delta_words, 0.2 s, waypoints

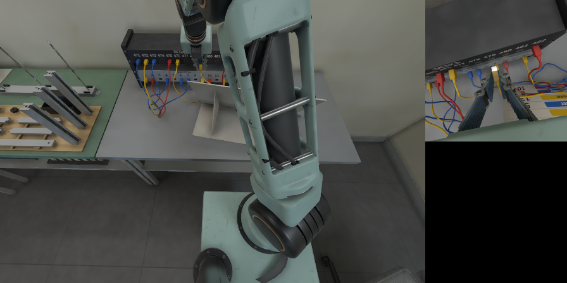R -49 467 619, 1 92 40, 100 0 -3, 13. Base. Camera 1406, 0 87 49, 100 0 0

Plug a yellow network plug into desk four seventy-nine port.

R left 1 down 4 away 5 ccw 1 close 13
